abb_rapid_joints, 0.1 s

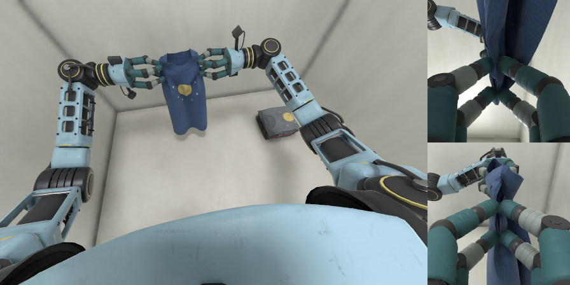R joints 49 29 -31 74 125 -74 21, 560 -60 1201, -1 100 -6, 100 1 -2, 0, tips 19 -7 130, 19 8 131, -19 8 131, -19 -7 131. L joints 43 21 -15 76 -69 82 26, 558 73 1202, 1 -100 -6, 100 1 -1, 0, tips 20 5 131, 19 -11 132, -19 -10 133, -19 6 130. Torso joints 795. Base. Camera 120 -13 1478, 49 -10 -87, -19 -98 0
T_ROB_R: MoveAbsJ [49.2,29.1,-31.3,74.4,125.3,-73.7,20.6], vmax, fine, tool0;
T_ROB_R: g_MoveTo 0.0;
T_ROB_R: Set_thumb [19.5,-7.2,129.9];
T_ROB_R: Set_index [18.6,8.5,130.9];
T_ROB_R: Set_middle [-18.6,8.1,131.1];
T_ROB_R: Set_ring [-18.6,-6.6,131.4];
T_ROB_L: MoveAbsJ [43.5,21.2,-15.4,75.9,-68.7,82.4,25.6], vmax, fine, tool0;
T_ROB_L: g_MoveTo 0.0;
T_ROB_L: Set_thumb [20.0,4.7,130.7];
T_ROB_L: Set_index [18.6,-11.1,132.1];
T_ROB_L: Set_middle [-18.6,-9.8,132.6];
T_ROB_L: Set_ring [-18.6,5.5,130.4];
Set_torso [795.2];
Set_base [0.0,0.0,0.0];

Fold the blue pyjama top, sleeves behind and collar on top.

T_ROB_R: MoveAbsJ [49.3,28.8,-30.6,74.6,125.7,-73.6,20.3], vmax, fine, tool0;
T_ROB_R: Set_thumb [18.5,22.5,108.9];
T_ROB_R: Set_index [18.6,-34.3,94.0];
T_ROB_R: Set_middle [-18.6,-34.5,93.1];
T_ROB_R: Set_ring [-18.6,35.8,92.7];
T_ROB_L: MoveAbsJ [43.7,20.8,-14.8,75.9,-68.0,82.2,25.4], vmax, fine, tool0;
T_ROB_L: g_MoveTo 0.6;
T_ROB_L: Set_thumb [18.6,-27.2,106.9];
T_ROB_L: Set_index [18.6,34.9,93.5];
T_ROB_L: Set_middle [-18.6,35.2,93.0];
T_ROB_L: Set_ring [-18.6,-35.4,93.4];
Set_base [-0.2,0.1,0.0];
